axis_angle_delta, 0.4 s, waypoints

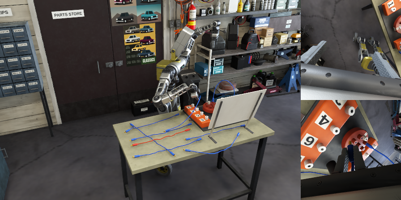R 326 -218 200, 18 56 -81, -30 82 50, 14. L 325 360 520, 0 0 -100, 0 -100 0, 110. Base. Camera 787 -2089 1151, -39 80 -45, 91 42 -4

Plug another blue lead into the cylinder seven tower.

right position: 2.4 3.3 -0.4; rotation: -0.32 -0.58 0.75 25.7; gripper: 0.0
left position: 0.0 0.0 0.0
base: 0.0 0.0 0.0
